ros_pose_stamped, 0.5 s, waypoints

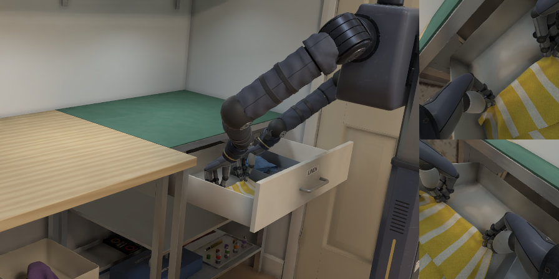R 508 -79 654, -14 21 -97, 93 36 -5, 0, tips 15 38 126, 22 51 126, 4 52 125, -12 47 122, -28 49 109. L 490 96 654, -14 3 -99, -99 -3 14, 0, tips 16 -41 125, 21 -53 126, 5 -47 126, -12 -47 122, -28 -49 110. Base. Camera -491 1508 1336, 57 -77 -28, -78 -61 9
right_pose: {position: {x: 0.5080, y: -0.0792, z: 0.6536}, orientation: {x: -0.562, y: -0.817, z: -0.047, w: 0.117}}
right_gripper: {position: 0.0000}
right_thumb: {thumb_x: 0.0149, thumb_y: 0.0379, thumb_z: 0.1257}
right_index: {index_x: 0.0221, index_y: 0.0509, index_z: 0.1259}
right_middle: {middle_x: 0.0043, middle_y: 0.0520, middle_z: 0.1254}
right_ring: {ring_x: -0.0122, ring_y: 0.0468, ring_z: 0.1216}
right_little: {little_x: -0.0281, little_y: 0.0490, little_z: 0.1094}
left_pose: {position: {x: 0.4895, y: 0.0964, z: 0.6536}, orientation: {x: 0.714, y: -0.696, z: -0.062, w: 0.037}}
left_gripper: {position: 0.0000}
left_thumb: {thumb_x: 0.0155, thumb_y: -0.0415, thumb_z: 0.1249}
left_index: {index_x: 0.0208, index_y: -0.0528, index_z: 0.1262}
left_middle: {middle_x: 0.0047, middle_y: -0.0474, middle_z: 0.1260}
left_ring: {ring_x: -0.0124, ring_y: -0.0467, ring_z: 0.1220}
left_little: {little_x: -0.0277, little_y: -0.0490, little_z: 0.1096}
base: {forward: 0.0000, left: 0.0000, turn_left: 0.000}

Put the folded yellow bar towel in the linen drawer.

right_pose: {position: {x: 0.4920, y: -0.0816, z: 0.6834}, orientation: {x: -0.551, y: -0.825, z: -0.045, w: 0.117}}
right_thumb: {thumb_x: 0.0172, thumb_y: 0.0614, thumb_z: 0.1168}
right_index: {index_x: 0.0203, index_y: 0.0381, index_z: 0.1205}
right_middle: {middle_x: 0.0047, middle_y: 0.0457, middle_z: 0.1225}
right_ring: {ring_x: -0.0122, ring_y: 0.0467, ring_z: 0.1216}
right_little: {little_x: -0.0280, little_y: 0.0498, little_z: 0.1094}
left_pose: {position: {x: 0.4732, y: 0.0939, z: 0.6798}, orientation: {x: 0.722, y: -0.688, z: -0.061, w: 0.038}}
left_thumb: {thumb_x: 0.0203, thumb_y: -0.0800, thumb_z: 0.1027}
left_index: {index_x: 0.0192, index_y: -0.0300, index_z: 0.1151}
left_middle: {middle_x: 0.0053, middle_y: -0.0358, middle_z: 0.1193}
left_little: {little_x: -0.0275, little_y: -0.0494, little_z: 0.1096}
